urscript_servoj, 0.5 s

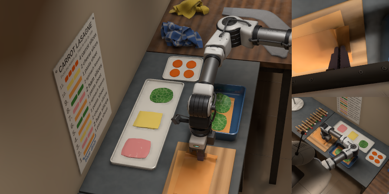R joints 21 86 -97 110 -97 86 -88, 623 258 830, 0 -2 -100, -3 -100 2, 3. Torso joints 640. Base. Camera 403 1284 1980, 27 -72 -64, -96 -28 -9
servoj([0.3668, 1.4953, -1.6924, 1.9280, -1.6860, 1.5022, -1.5442])
rq_move(247)
set_torso([0.640])
set_base([0.000, 0.000, 0.0000])

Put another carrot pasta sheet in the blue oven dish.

servoj([0.3708, 1.5539, -1.5754, 1.9450, -1.5903, 1.5921, -1.5405])
rq_move(241)
